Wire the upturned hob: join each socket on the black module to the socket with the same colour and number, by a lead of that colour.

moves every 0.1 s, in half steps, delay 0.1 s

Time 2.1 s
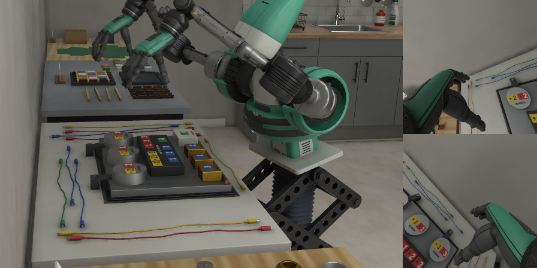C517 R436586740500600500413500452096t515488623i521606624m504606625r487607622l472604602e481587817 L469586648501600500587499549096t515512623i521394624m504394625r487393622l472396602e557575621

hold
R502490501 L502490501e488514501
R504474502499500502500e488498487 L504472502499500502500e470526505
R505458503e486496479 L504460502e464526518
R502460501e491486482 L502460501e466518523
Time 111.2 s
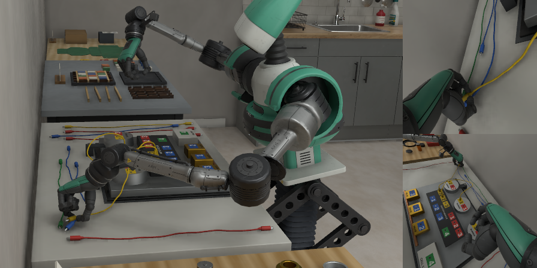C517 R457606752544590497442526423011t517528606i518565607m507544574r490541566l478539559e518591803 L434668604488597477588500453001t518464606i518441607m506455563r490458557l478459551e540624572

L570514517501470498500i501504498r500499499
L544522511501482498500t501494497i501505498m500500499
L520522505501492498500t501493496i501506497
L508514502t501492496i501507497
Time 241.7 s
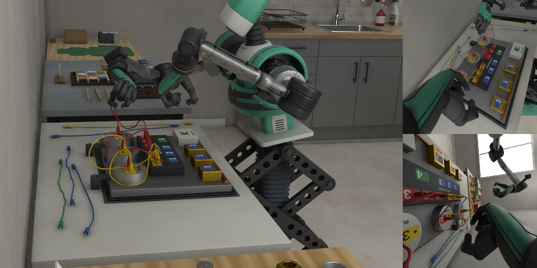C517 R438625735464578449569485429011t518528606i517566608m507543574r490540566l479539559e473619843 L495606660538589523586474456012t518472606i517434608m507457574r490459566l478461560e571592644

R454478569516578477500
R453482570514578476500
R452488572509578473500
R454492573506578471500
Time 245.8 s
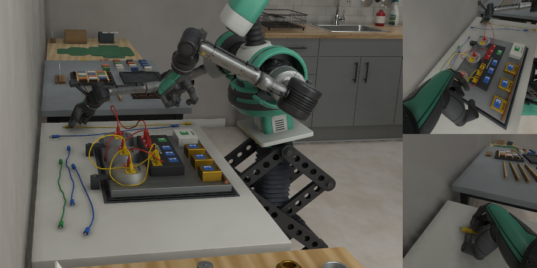C517 R382670817449585489479500598011t518528606i517566608m507543574r490540566l479539559e479629849 L495606660538589523586474456012t518472606i517434608m507457574r490459566l478461560e571592644

R500510500
R500510500
R502510501
R502512501
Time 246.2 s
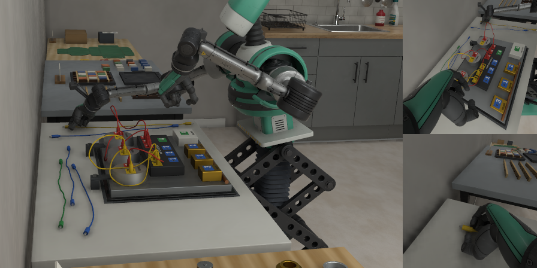C517 R381672817448585489479500598011t518528606i517566608m507543574r490540566l479539559e480629849 L495606660538589523586474456012t518472606i517434608m507457574r490459566l478461560e571592644

R500500500
hold
hold
hold
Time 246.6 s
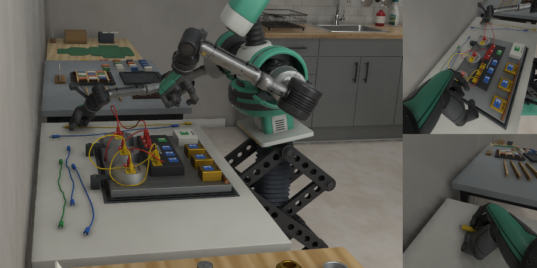C517 R381672817449585489479500598011t518528606i517566607m507543574r490540566l479539559e480629849 L495606660538589523586474456012t518472606i517434608m507457574r490459566l478461560e571592644

hold
hold
hold
Rt500502500i500497500
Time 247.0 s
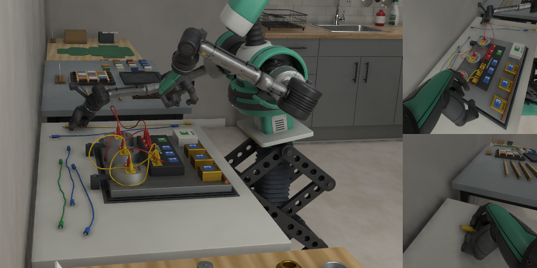C517 R381672817449585489479500598011t518528606i517566608m507543574r490540566l479539559e480629849 L495606660538590523586474456012t518472606i517434608m507457574r490459566l478461560e571592644

Rt500504500i501495500
R500502500t500504500
Rt500503500i501495500
Ri500495500
Rt499502500
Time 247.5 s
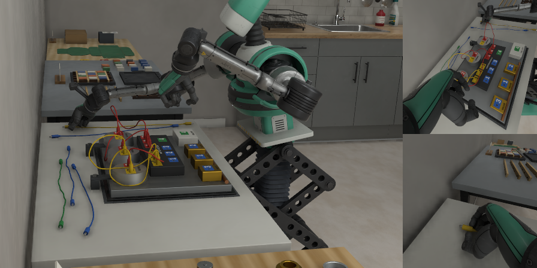C517 R382672817449585489479500598004t518532606i519560608m507543574r490540566l479539559e480629849 L495606660538590523586474456012t518472606i517434608m507457574r490459566l478461560e571592644

Rt499503500i500495500
Rt500502500i500501500
Rt500502499i501497499
Rt500506497i501494497m500500497r500500497l500501498
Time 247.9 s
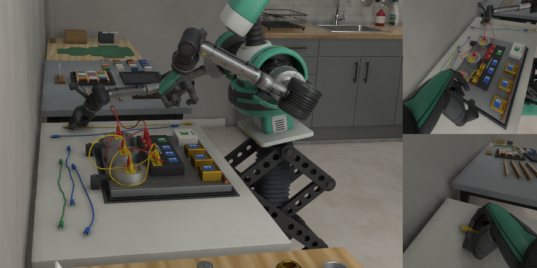C517 R382672817449585489479500598002t518534607i518558608m507543574r490540566l479539559e480629849 L495606660538590523586474456012t518472606i517434608m507457574r490459566l478461560e571592644

Rt501508495i502491495l501500497
Ri501491496m500500497r500500497l501501497
Rt500508496m500500497r500500497l501501497
Rt500505498i501494498m500500497r500500497
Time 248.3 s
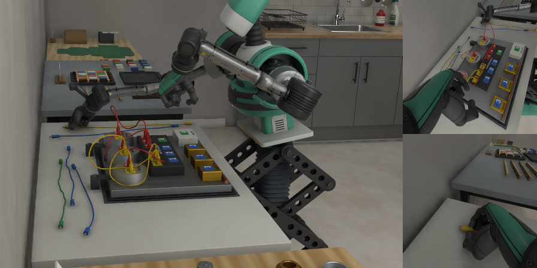C517 R381672817449585489479500598000t518535606i519556607m507543571r490540563l479539556e480629849 L495606660538589523586474456012t518472606i517434608m507457574r490459566l478461560e571592644

Rt500506497i501494497m500500497l500500498
R500498500t500508496i501493496m500500497r500500497l500500498
R500484500i501492496m500500497l500500498
R503462499500498500500t500507497i501493497m500500497r500501497l500501498
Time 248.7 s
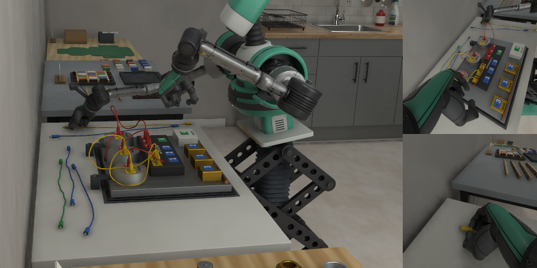C517 R382672817449585489479500598000t518535606i519556608m507544567r490540559l479540554e480629849 L495606660538589523586474456012t518472606i517434608m507457574r490459566l478461560e571592644

R504426496501488494500t501504498i501496498m500500497l500501498
R509400491505476487500t501503498m500501498
R516386481510460476500t501504498r500501499e486450524
R523388472516446468500t500504498r500502499e482442518
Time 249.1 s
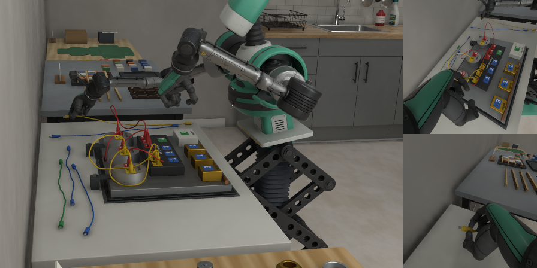C517 R383656816456589485467500594001t518534606i519556608m507544564r490541557l478541551e478622853 L495606660538589523586474456012t518472606i517434608m507457574r490459566l478461560e571592644

R532394460522438466500t500505498i501495497l500501500
R539402450525436468500t500504498i501496498
R547414439530436472500
R552426428533436474500
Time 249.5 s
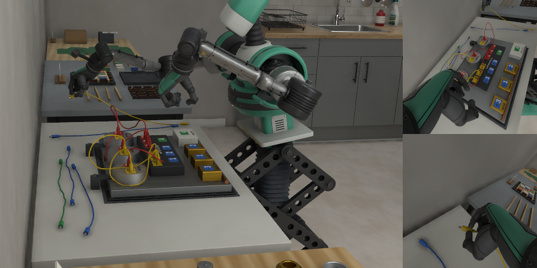C517 R391634807486598487429499571001t518534606i519556608m507545564r490543556l478542551e473612852 L495606660538589523586474456012t518472606i517434608m507457574r490459566l478461560e571592644

R558440422536436478500i500496498
R562450417538436483500e480462465
R567460413540436487500r499500501l501499501e482466464
R570470410540438491500r499500500e483472458
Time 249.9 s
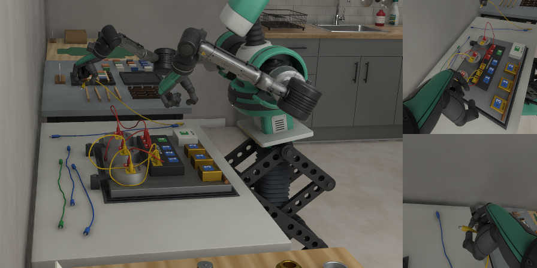C517 R405622791501599512405497530001t518534606i519556608m507545564r490543556l478542551e469604845 L495606660538589523586474456012t518472606i517434608m507457574r490459566l478461560e571592644

R569482407540438496500t500505497i501495497l501500500e485478454
R569488407540438500500t500504498r500500499l500501499e488480453
R572498407540438505500i501496498e490484453
R572506407539438511500e492488453
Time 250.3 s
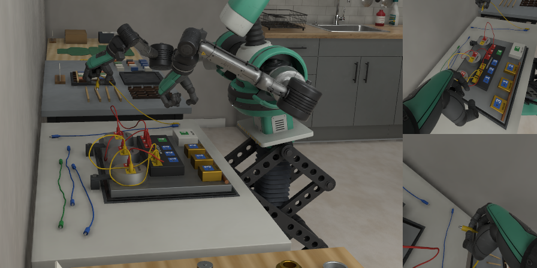C517 R419618772490591540401497483001t518534606i519556608m507545564r490543557l478542551e466600835 L495606660538589523586474456012t518472606i517434608m507457574r490459566l478461560e571592644

R572516407537438516500l500499501e494492454
R569528409535438520500r500500501e496496460
R563544415533438523500
R554560424529442526500
